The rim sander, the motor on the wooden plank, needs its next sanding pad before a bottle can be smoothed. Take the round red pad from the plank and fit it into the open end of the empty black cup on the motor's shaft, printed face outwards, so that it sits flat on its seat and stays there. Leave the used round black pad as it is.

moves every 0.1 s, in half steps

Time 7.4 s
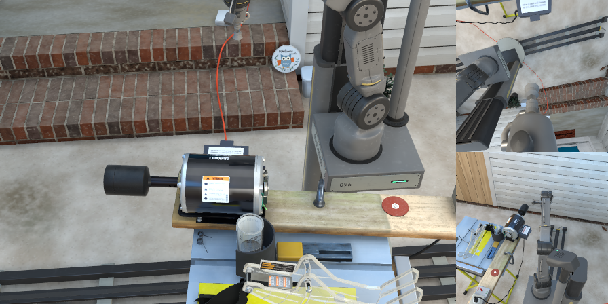C543 R498700567500600500400500494040e575689584

hold
R513506490
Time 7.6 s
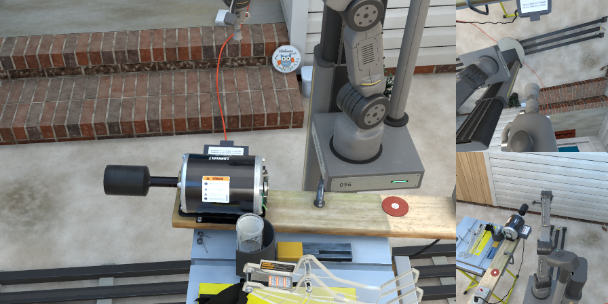C543 R499700566500600500400500494040e575689584

R531514477
R555522462
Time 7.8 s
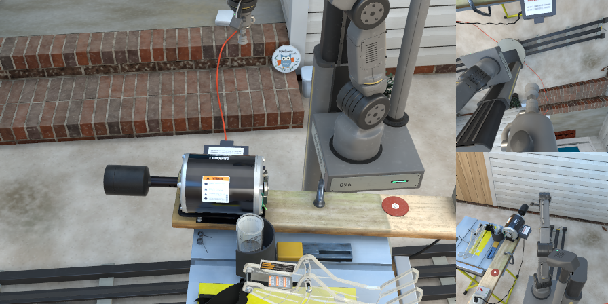C543 R503702563500600500400500494040e578689585

R571532448
R580536440
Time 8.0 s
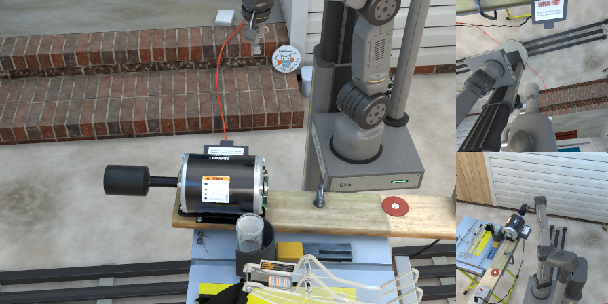C543 R512706557500600500400500494040e585688588

R582538440
R582540440
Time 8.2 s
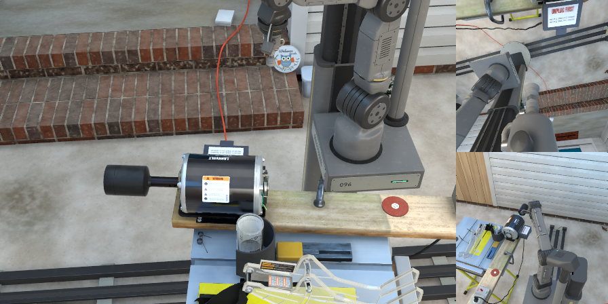C543 R521710550500600500400500494040e591688591

R582540440
R582540440
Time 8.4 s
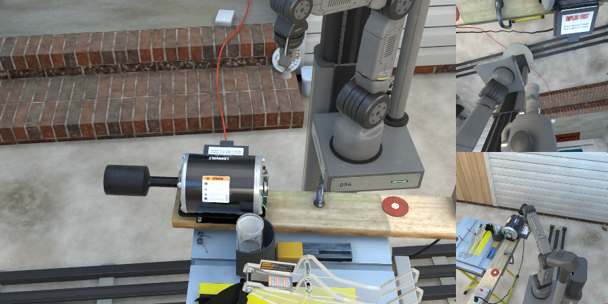C543 R530715543500600500400500494040e596688594

R580542440
R580542440
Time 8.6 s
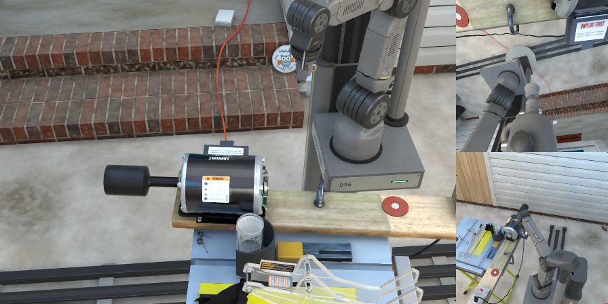C543 R539720537500600500400500494040e599689596

R580544440
R581544442e517504504
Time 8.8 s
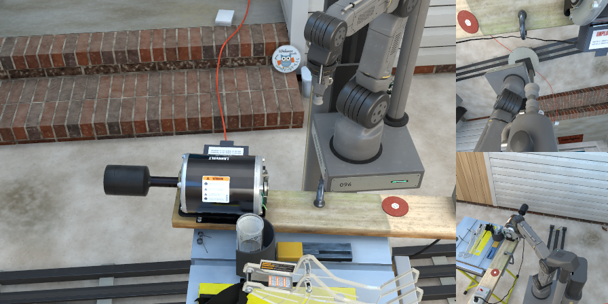C543 R548725530500600500400500494040e601689598

R579546443
R579548443
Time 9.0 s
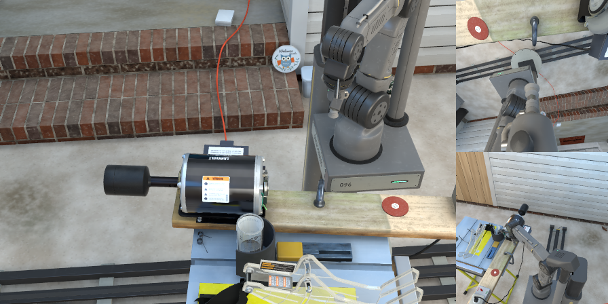C543 R557730523500600500400500494040e602690598

R577548443
R577552445
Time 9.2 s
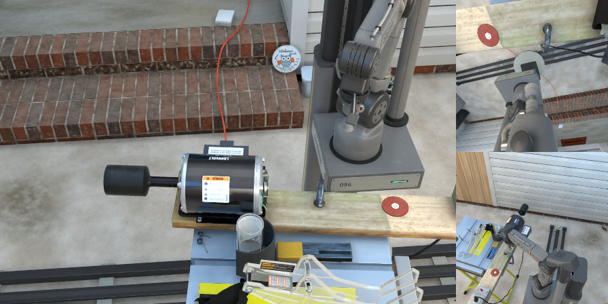C543 R566735517500600500400500494040e602690597

R577554445
R573556445
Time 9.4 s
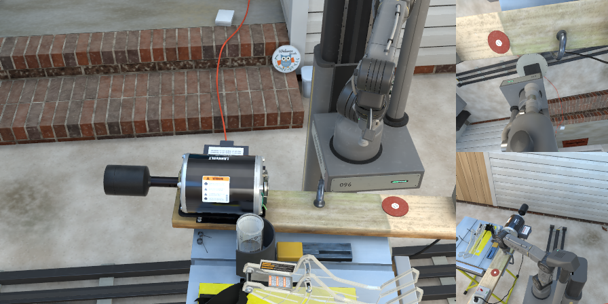C543 R574742511500600500400500494040e600689595

R571560446
R569566448
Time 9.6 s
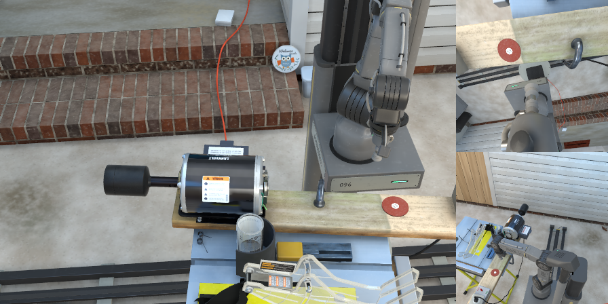C543 R582749505500600500400500494040e598689592

R566572452
R555572460
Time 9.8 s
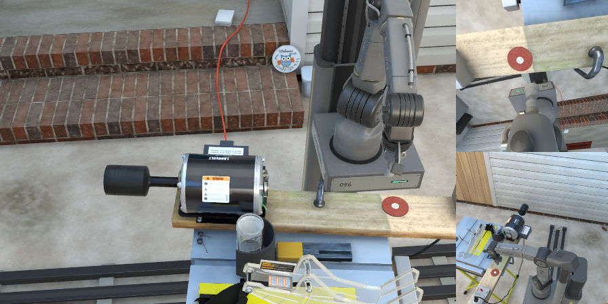C543 R589757500500600501400500494040e594688586

R542570468
R527562478
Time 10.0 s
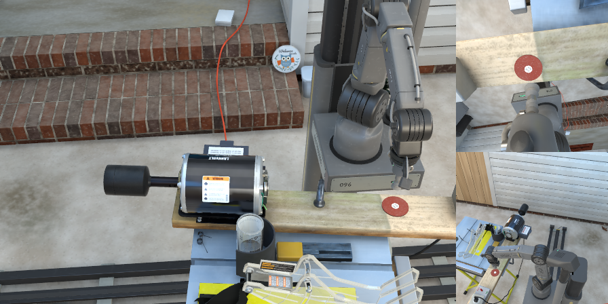C543 R594765497500600501400500494040e591688581

R513548490
R506530497
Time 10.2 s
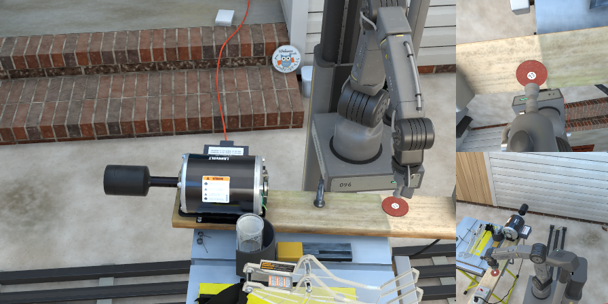C543 R595769496500600500400500494040e589689578

R502516500
R500508498
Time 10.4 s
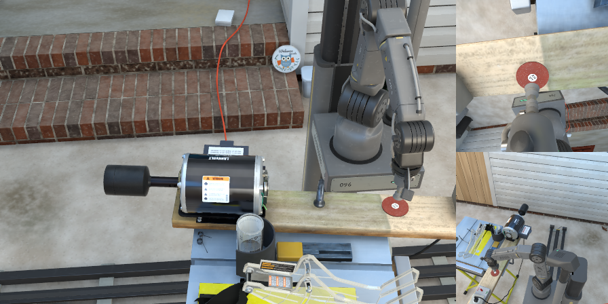C543 R595771496500600500400500494040e588689577

hold
R498500500
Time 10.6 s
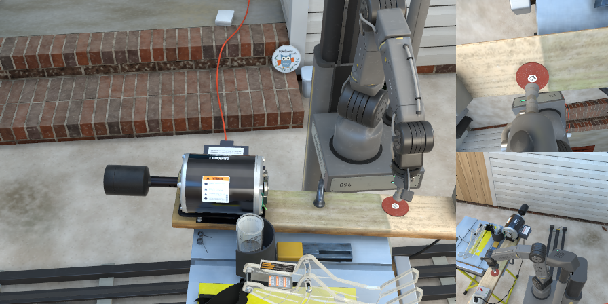C543 R595771496500600500400500494040e588689577

hold
R500500500500500500460
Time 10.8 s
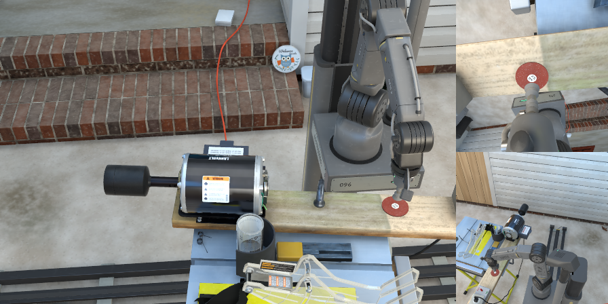C543 R595771496500600500400500494040e588689577

R500510500
R500528500
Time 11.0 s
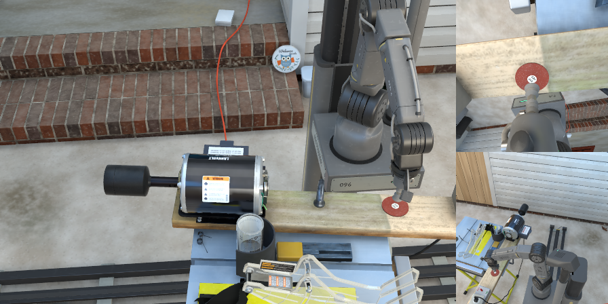C543 R595772496500600500400500494040e588689576

R498534500
R498530500
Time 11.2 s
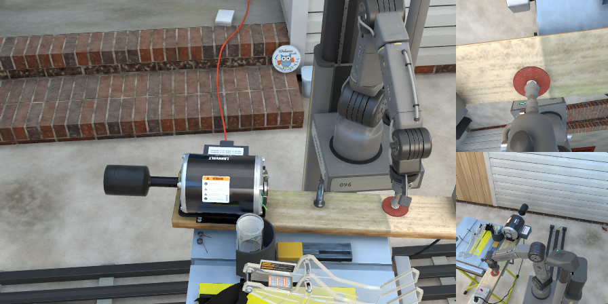C543 R595776496500600500400500494000e587689575

R500522500
R500516500
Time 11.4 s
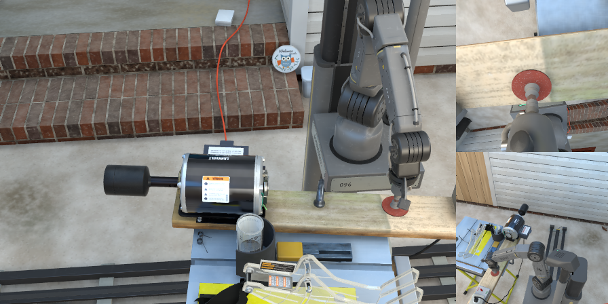C543 R595779496500600500400500494000e586689574

R500508500
R500502500
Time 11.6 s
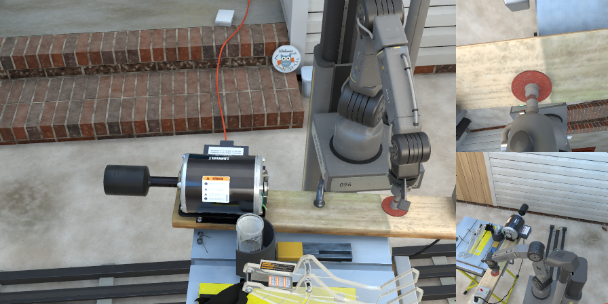C543 R595779496500600500400500494000e586689573

hold
hold
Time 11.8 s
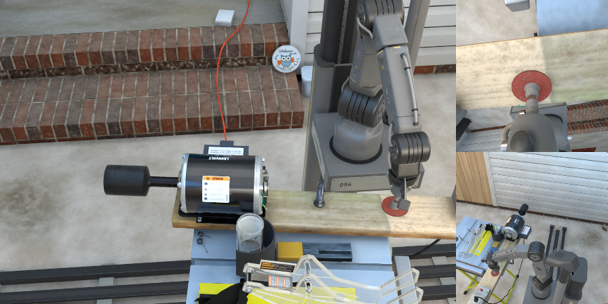C543 R595779496500600500400500494000e586689573

R500490500
R500474500
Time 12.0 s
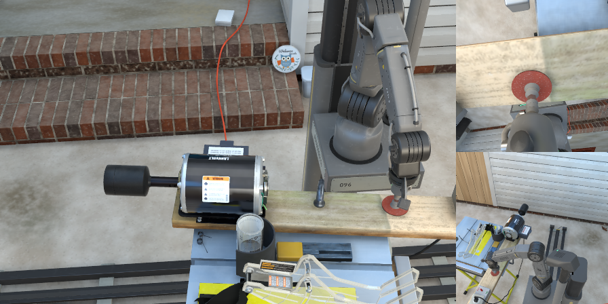C543 R595777496500600500400500494000e586689574

R498450502499500494500
R496430503498500486500
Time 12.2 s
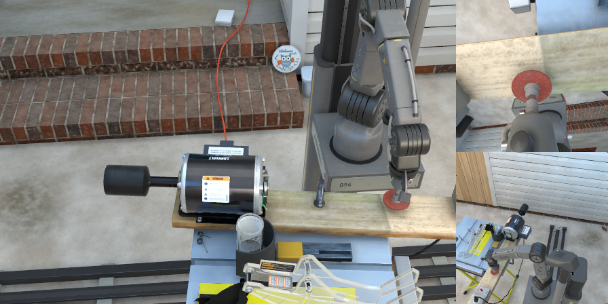C543 R594771496503600499400503494000e588689576

R490414503499500478500
R483406508500500470500
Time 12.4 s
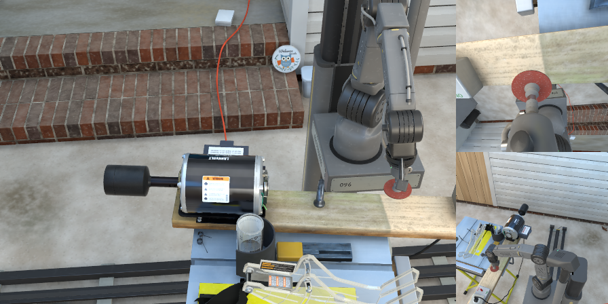C543 R593761497513599499401513494000e590688581

R474404514499500466500
R466406517499500466500
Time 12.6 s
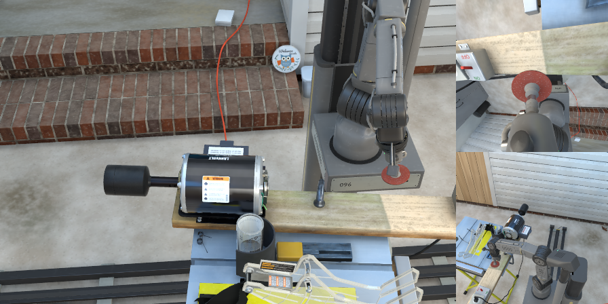C543 R590750499525597498403525494000e592688584

R458412520497500466500
R449418525497500466500
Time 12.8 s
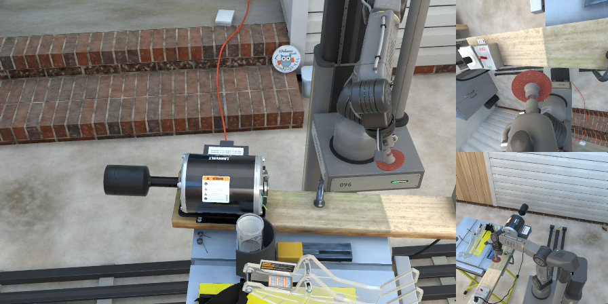C543 R585740501538593497407537493000e592688586

R440426531499500466500
R434434533499500464500
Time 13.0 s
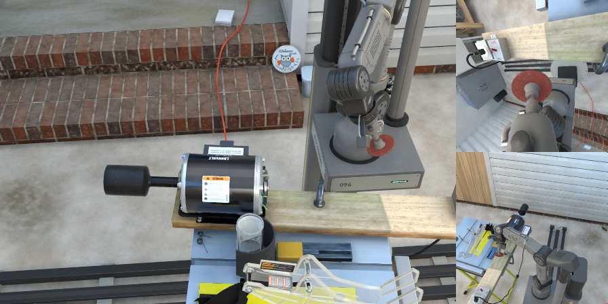C543 R578732505549587496413549493000e591688586

R426442537499500466500
R424448537500498468500
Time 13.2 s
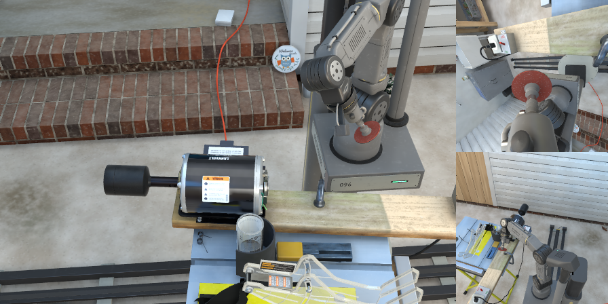C543 R570726509560580495420560493000e589688585

R434462533498498472500
R449474527499500478500
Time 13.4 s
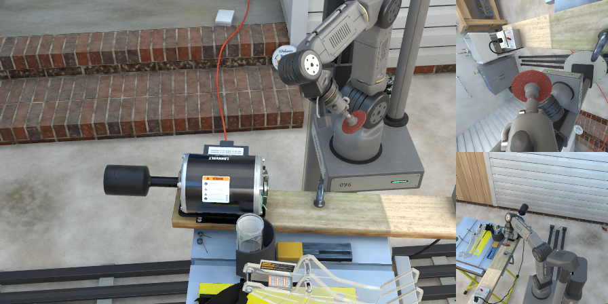C543 R563722512568573495427567492000e585688583

R472486514500500488500
R490498503501500496500
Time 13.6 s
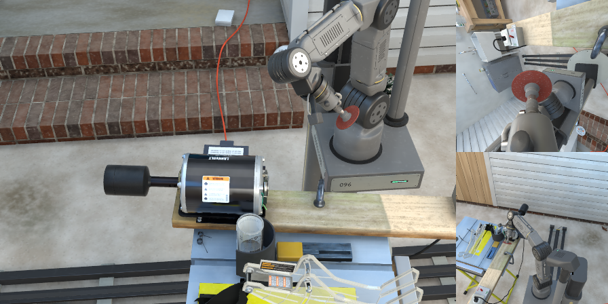C543 R561721513570571495429570492000e583688582

hold
hold
hold
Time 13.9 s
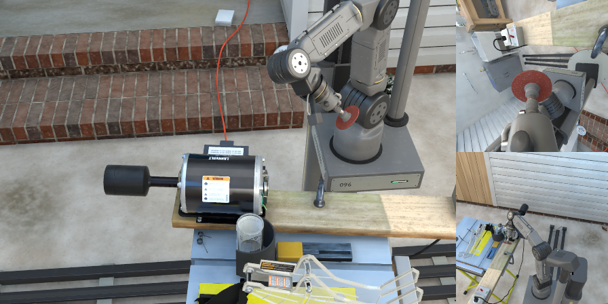C543 R561721514571571495429570492000e583688582

B500496500
B500490500
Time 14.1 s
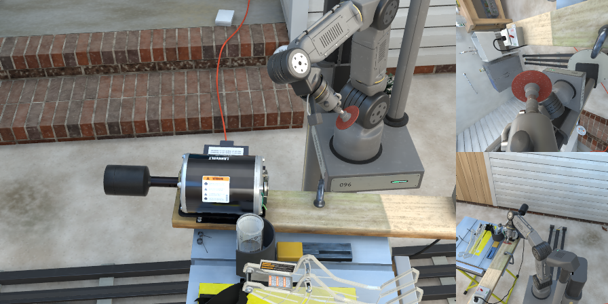C543 R560721514570571495429570492000e583688582

B500483500
B500476500
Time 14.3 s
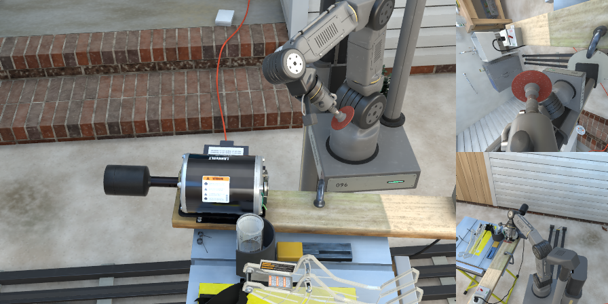C543 R557721513570571495429570492000e579688581

B500470500
B500464499
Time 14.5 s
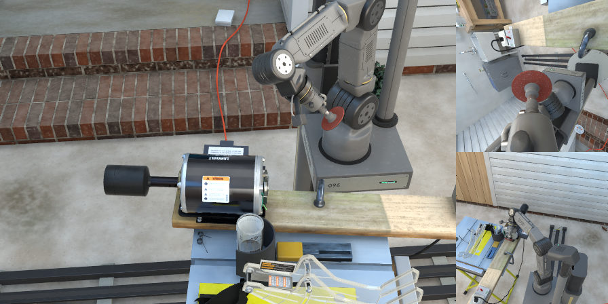C543 R550721513570571495429570492000e573688581

B500458499
B500452499
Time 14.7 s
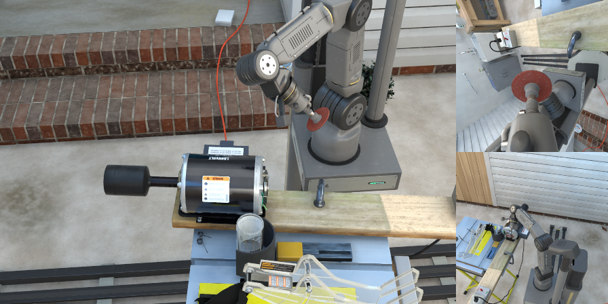C543 R541721512570571495429570492000e564688580

B500447500
B501443500
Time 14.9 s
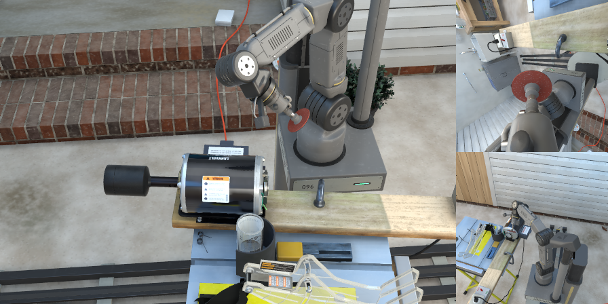C543 R529721512570571495429570492000e552688580

B501439499
B500436499
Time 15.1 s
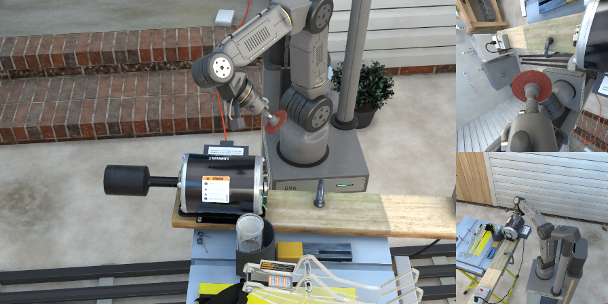C543 R516721511570571495429570492000e538688579

B500433499
B500431499
